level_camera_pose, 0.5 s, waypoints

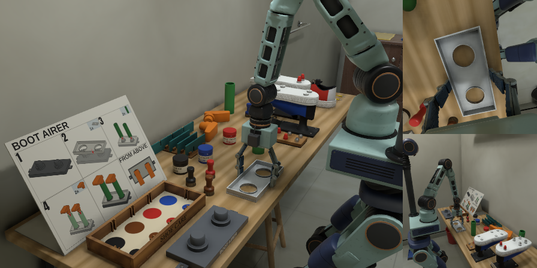R 176 645 1115, 0 100 0, 85 0 -52, 100. Base. Camera 663, 0 41 91, 100 0 0
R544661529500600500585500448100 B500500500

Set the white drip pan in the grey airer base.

R544657528500600500585500448093
